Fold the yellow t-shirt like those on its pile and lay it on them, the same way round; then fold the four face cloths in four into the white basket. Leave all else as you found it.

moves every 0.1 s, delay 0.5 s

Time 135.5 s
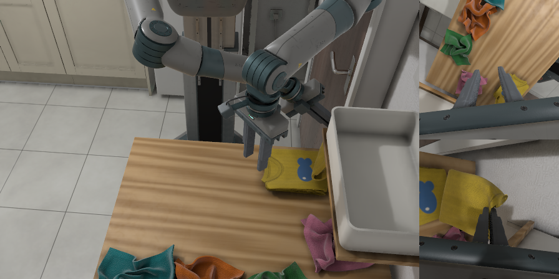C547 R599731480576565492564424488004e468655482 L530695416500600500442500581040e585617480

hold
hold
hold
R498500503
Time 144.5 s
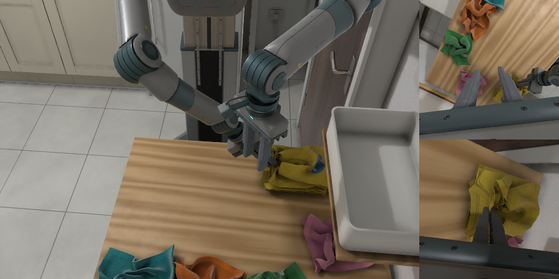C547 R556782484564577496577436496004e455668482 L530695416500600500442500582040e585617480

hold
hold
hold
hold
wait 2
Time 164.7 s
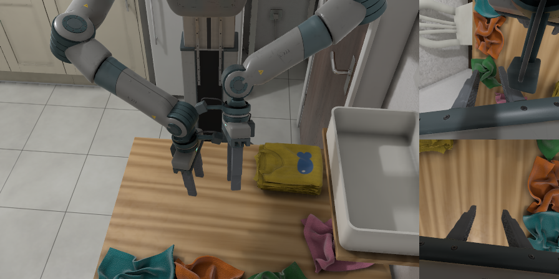C547 R490750438510600499472502404053e417649480 L517720417498588453488546588043e589623480

R460491459500501505500 L488523503486514498500e498530498
R471494471 L491516503490510498500e498523498
Le499513500
hold
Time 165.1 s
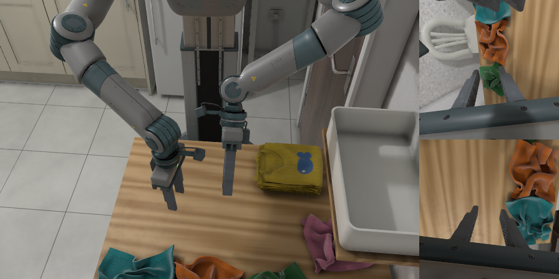C547 R477747423505600500472501404044e417649480 L513729417492580441502560580043e589630479

hold
hold
R499498501
B500496500
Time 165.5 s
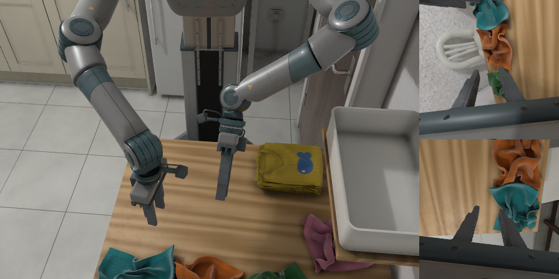C547 R466745410501600501471501404044e422651480 L510736418485572432515570570043e589639478

B501485501
B501469502
B502455503
B502446504
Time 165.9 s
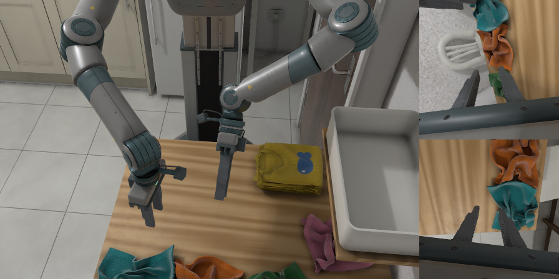C547 R465745409500600500471500404044e423651479 L509736418485571432516570570043e589640478

B503442504
B502444503
B502452503
R505498502 B501465502
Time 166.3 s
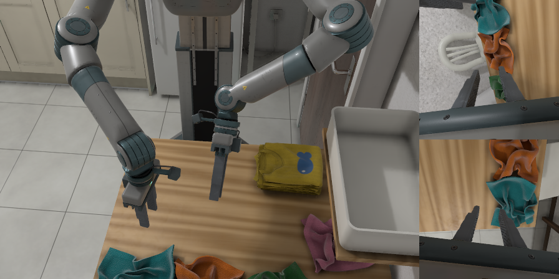C547 R459745409499600500472500404044e417651479 L504736418485571432515570570043e583640478

B501481501
hold
hold
hold
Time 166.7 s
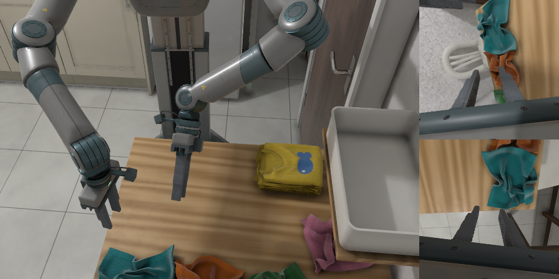C547 R434745408500600500472500404044e395651478 L479736418486571431515570570043e561640479

hold
hold
hold
hold
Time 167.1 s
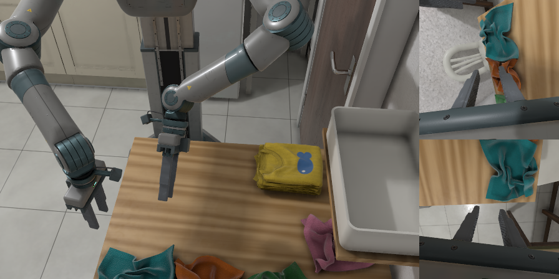C547 R428745408500600500473500404044e386651477 L473736418486571431514570570043e552640479

hold
hold
hold
R500502502e505508500 L500502501e499505499
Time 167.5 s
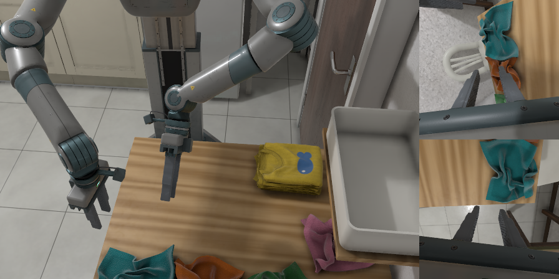C547 R429745408500600500473500404044e386651477 L474736417486571431514570570043e552640479

R499508502e505513500 L499508501e498511500
R499517502e506521500 L499516501e498519499
R499524501e507527500 L500524501e498526499
R500528501e507531500 L500529501e498530499
